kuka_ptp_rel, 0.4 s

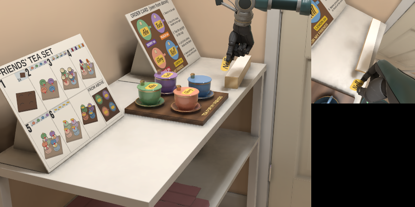R joints -4 37 -4 102 26 -87 111, 430 -330 906, 23 46 -86, -8 -87 -49, 0, tips 15 36 125, 16 57 126, 6 44 67, -10 41 61, -22 40 55. Torso joints 894. Base. Camera -64 1401 1433, 39 -85 -36, -91 -41 -2

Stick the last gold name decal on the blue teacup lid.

PTP_REL {A1 8.99, A2 -7.96, A3 -11.27, A4 2.75, A5 -11.60, A6 -10.77, A7 9.44}
GRIP(10.3)
SET_thumb({thumb_x 0.0, thumb_y -2.1, thumb_z 0.0})
SET_index({index_x -0.5, index_y 4.9, index_z -1.1})
SET_middle({middle_x 0.1, middle_y -1.0, middle_z 3.7})
SET_ring({ring_x 0.0, ring_y -0.1, ring_z 2.2})
SET_little({little_x 0.4, little_y -1.0, little_z 3.0})
